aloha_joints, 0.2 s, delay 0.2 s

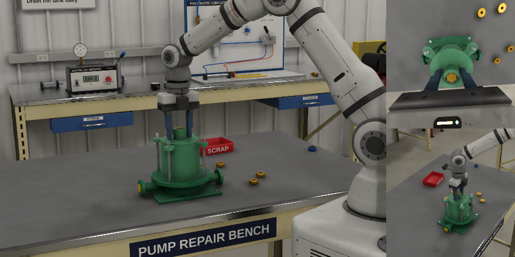R joints -12 32 89 0 59 31, 629 124 174, 0 0 -100, -33 -95 0, 49. Torso joints 569. Camera -557 1069 544, 74 -63 -23, -65 -76 -2
[-0.215, 0.562, 1.548, -0.001, 1.030, 0.548, 0.45, 0.569]

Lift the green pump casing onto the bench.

[-0.215, 0.563, 1.546, -0.001, 1.030, 0.548, 0.24, 0.569]
